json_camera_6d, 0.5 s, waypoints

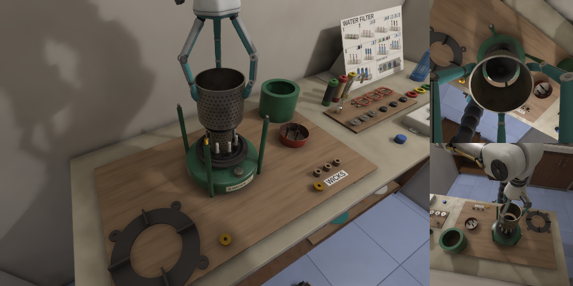R 11 -124 473, 5 72 69, 86 -39 35, 106, tips 0 -59 199, 51 30 200, -51 30 200. Camera 1322, -5 -72 -69
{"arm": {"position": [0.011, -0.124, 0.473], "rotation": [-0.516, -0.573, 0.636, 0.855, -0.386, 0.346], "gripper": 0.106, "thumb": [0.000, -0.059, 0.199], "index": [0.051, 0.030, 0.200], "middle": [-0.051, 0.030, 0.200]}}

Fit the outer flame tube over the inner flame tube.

{"arm": {"position": [0.014, -0.087, 0.509], "rotation": [-0.517, -0.576, 0.633, 0.855, -0.392, 0.341], "gripper": 0.091, "thumb": [0.000, -0.045, 0.199], "index": [0.030, 0.019, 0.199], "middle": [-0.030, 0.019, 0.199]}}
